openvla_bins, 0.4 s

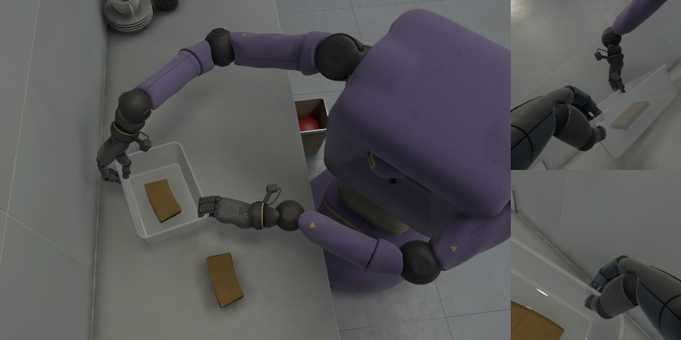R -336 14 1034, 10 64 76, -93 34 -16, 0, tips 18 31 105, 26 45 106, 7 45 106. L -115 103 999, -71 27 65, 70 34 63, 7, tips 17 -31 104, 26 -54 106, 7 -54 106. Camera 1033, 0 -44 -90

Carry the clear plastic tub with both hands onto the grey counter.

138 103 120 128 131 136 0 128 128 128 128 128 128 128 128 128 135 108 118 128 131 136 0 128 125 127 128 130 127 128 129 128
